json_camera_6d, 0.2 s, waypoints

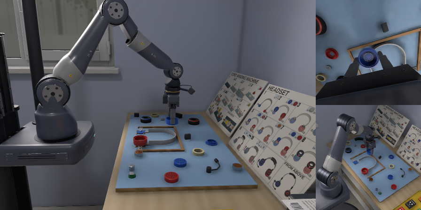R 65 65 1045, -1 97 25, 5 25 -97, 57. Base. Camera 409, 1 -97 -25
{"arm": {"position": [0.065, 0.065, 1.045], "rotation": [0.999, -0.006, 0.054, 0.054, 0.254, -0.966], "gripper": 0.057}, "base": [0.000, 0.000, 0.000]}

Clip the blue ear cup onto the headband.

{"arm": {"position": [0.016, 0.062, 1.047], "rotation": [0.998, -0.001, 0.056, 0.054, 0.254, -0.966], "gripper": 0.045}, "base": [0.000, 0.000, 0.001]}
